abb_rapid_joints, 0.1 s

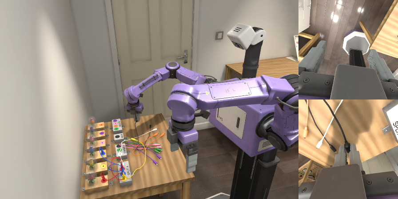R joints 121 70 51 97 -51 -109 6, 474 -443 103, -12 -15 -98, 79 -61 0, 11. L joints 158 16 20 73 14 -109 48, 531 249 381, 0 0 -100, 0 -100 0, 94. Torso joints 759. Base. Camera 798 718 882, -30 -83 -47, -93 36 -6
T_ROB_R: MoveAbsJ [121.1,70.1,51.5,96.9,-51.1,-109.3,5.7], vmax, fine, tool0;
T_ROB_R: g_MoveTo 10.8;
T_ROB_L: MoveAbsJ [157.8,15.8,19.5,73.3,13.7,-108.9,48.2], vmax, fine, tool0;
T_ROB_L: g_MoveTo 94.0;
Set_torso [759.1];
Set_base [0.0,0.0,0.0];

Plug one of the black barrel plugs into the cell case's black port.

T_ROB_R: MoveAbsJ [119.0,74.3,56.5,92.4,-50.5,-92.8,-5.9], vmax, fine, tool0;
T_ROB_R: g_MoveTo 0.3;
T_ROB_L: MoveAbsJ [157.7,15.8,19.5,73.2,13.7,-108.9,48.2], vmax, fine, tool0;
